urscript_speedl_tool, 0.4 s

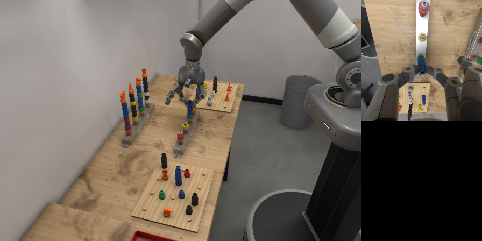R 27 697 1081, -5 100 1, -96 -5 29, 11, tips 0 -17 176, 30 95 176, 0 18 178, -30 95 176. Base. Camera 840, -1 60 80, 100 2 0

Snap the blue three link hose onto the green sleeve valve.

speedl(in_tool([0.001, 0.000, 0.017, 0.00, 0.00, 0.00]), a=5)
rq_move(255)
set_thumb([0.000, -0.007, 0.003])
set_index([0.000, 0.013, -0.005])
set_middle([0.000, 0.009, 0.003])
set_ring([0.000, 0.013, -0.005])
set_base([0.000, 0.000, 0.000])
